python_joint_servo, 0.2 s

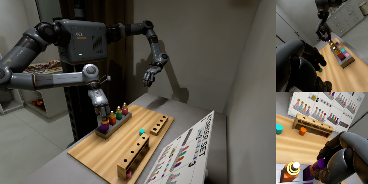R joints 17 56 -57 132 3 -87 93, 455 -163 118, 5 3 -100, 94 -35 4, 18, tips 16 29 123, 25 64 124, 6 63 124, -14 43 57. L joints 79 91 -119 112 -2 39 56, 444 195 183, 5 -33 -94, -12 93 -34, 36, tips 17 -20 123, 26 -73 125, 6 -72 124, -13 -40 67. Torso joints 705. Camera 925 -482 493, -58 70 -40, 76 65 4
right.servo_j([0.292, 0.976, -0.995, 2.309, 0.046, -1.515, 1.622])
right.gripper.move(0.018)
right.move_thumb(0.016, 0.029, 0.123)
right.move_index(0.025, 0.064, 0.124)
right.move_middle(0.006, 0.063, 0.124)
right.move_ring(-0.014, 0.043, 0.057)
left.servo_j([1.377, 1.596, -2.074, 1.951, -0.034, 0.684, 0.980])
left.gripper.move(0.036)
left.move_thumb(0.017, -0.020, 0.123)
left.move_index(0.026, -0.073, 0.125)
left.move_middle(0.006, -0.072, 0.124)
left.move_ring(-0.013, -0.040, 0.067)
torso.move(0.705)

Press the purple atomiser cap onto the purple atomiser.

right.servo_j([0.294, 0.979, -0.998, 2.311, 0.057, -1.518, 1.623])
right.gripper.move(0.003)
right.move_thumb(0.020, 0.056, 0.113)
right.move_index(0.024, 0.050, 0.119)
right.move_middle(0.006, 0.050, 0.118)
right.move_ring(-0.013, 0.042, 0.057)
left.servo_j([1.378, 1.594, -2.074, 1.949, -0.034, 0.685, 0.982])
left.gripper.move(0.035)
